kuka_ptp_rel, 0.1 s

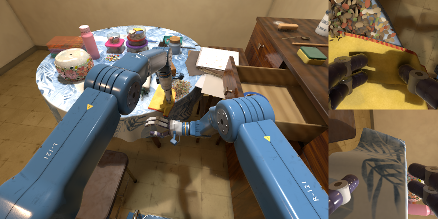R joints 101 -18 75 103 -76 -155, 555 137 729, 0 98 -17, 0 17 98, 59, tips 0 -39 145, 12 37 147, -12 37 147. L joints 110 -12 39 11 -63 19, 722 76 779, 9 -12 -99, -97 -21 -6, 36, tips 0 27 145, 12 -26 147, -12 -26 147. Torso joints 560. Head 9 47. Camera 154 12 1320, 66 10 -74, 15 -99 0

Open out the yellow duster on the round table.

R: GRIP(59.7)
L: GRIP(36.1)
